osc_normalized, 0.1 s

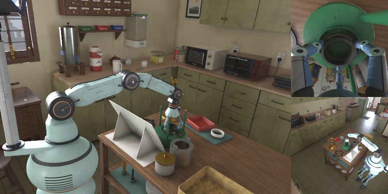R 200 -657 102, -1 1 -100, -100 -10 1, 84, tips 0 -51 146, 42 24 146, -44 25 146. Base. Camera -1024 -188 846, 90 -21 -38, -20 -98 5

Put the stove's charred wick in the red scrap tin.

[-0.001, 0.001, 0.004, 0.000, 0.000, 0.000, 0.01, 0.000, -0.023, 0.004, 0.026, 0.015, 0.007, -0.025, 0.016, 0.007, 0.000, 0.000, 0.000]
